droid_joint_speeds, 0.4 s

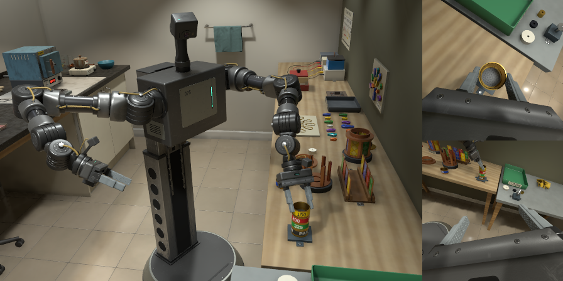R joints 69 129 -83 124 -15 36 -131, 312 -523 1105, 73 51 -46, 68 -62 39, 110. L joints 94 -7 -108 62 -44 -10 -56, 691 -118 960, 50 -36 -79, -59 -81 0, 55. Torso joints 734. Base. Camera 1164 -1028 1673, -63 66 -42, 74 67 -5

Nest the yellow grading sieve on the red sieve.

[0.00, 0.00, 0.00, 0.00, 0.00, 0.00, 0.00, 0.00, -0.01, -0.01, 0.00, -0.01, 0.01, 0.00, -0.01, 0.58, 0.000, 0.000, 0.000, 0.000]
